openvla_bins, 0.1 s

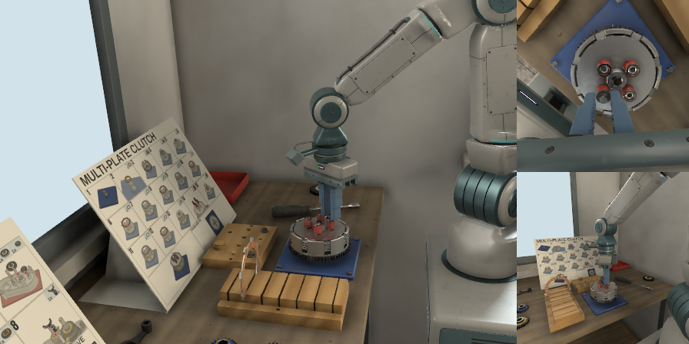R 151 83 1092, 7 93 36, -61 -25 76, 18. Base. Camera 1402, -6 -93 -35

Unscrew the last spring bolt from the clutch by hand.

128 128 128 131 169 144 41 128 128 128
